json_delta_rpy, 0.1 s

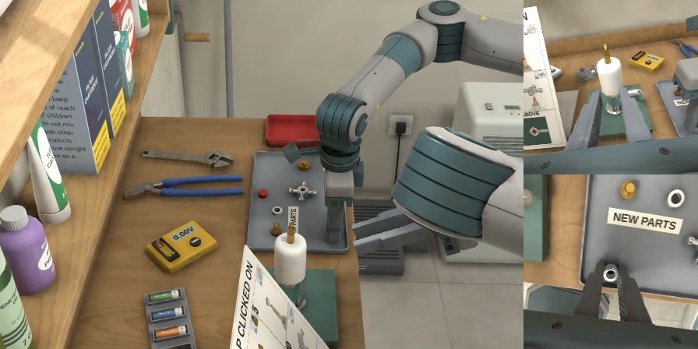R 623 -124 858, 0 0 -100, 16 -99 0, 20. L 566 44 1010, 90 14 -42, 16 -99 0, 26. Base. Camera 554 853 1775, 16 -76 -62, -98 -20 -1

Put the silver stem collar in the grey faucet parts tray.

{"right": {"grip": 0.26}}
